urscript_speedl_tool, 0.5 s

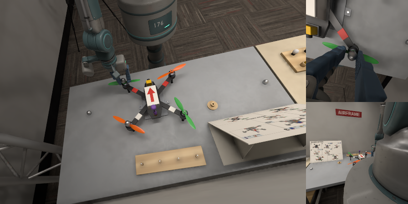R -234 570 417, -1 100 0, -99 -1 -16, 31. Base. Camera 684, -11 89 45, 99 12 0

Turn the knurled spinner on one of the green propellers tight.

speedl(in_tool([0.021, -0.016, -0.001, -0.01, 0.01, -2.18]), a=5)
rq_move(166)
set_base([0.000, 0.000, 0.000])
